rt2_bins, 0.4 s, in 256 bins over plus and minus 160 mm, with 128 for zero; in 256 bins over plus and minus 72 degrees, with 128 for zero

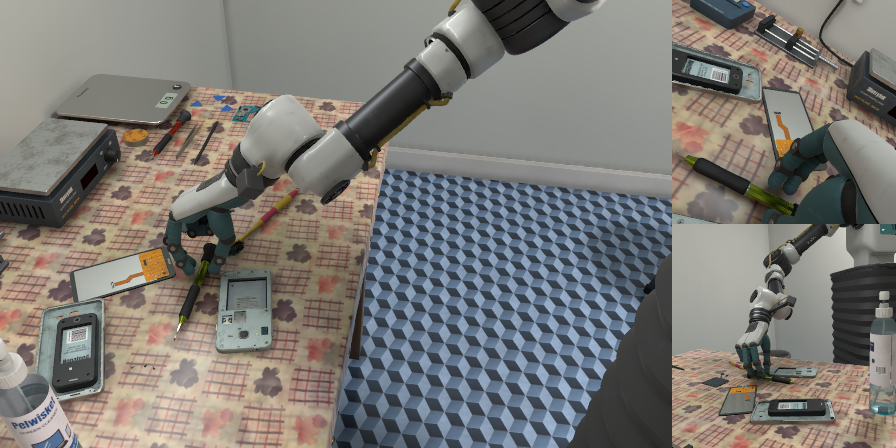R 323 -599 24, 17 13 -98, 74 -67 4, 18, tips 15 31 124, 24 61 125, 6 65 125, -10 38 61, -22 40 55. Camera 508 -36 577, -45 -62 -65, -82 58 1

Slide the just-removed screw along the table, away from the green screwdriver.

0 128 128 145 128 128 128 198 128 129 128 128 129 128 128 128 128 128 129 130 128 129 130
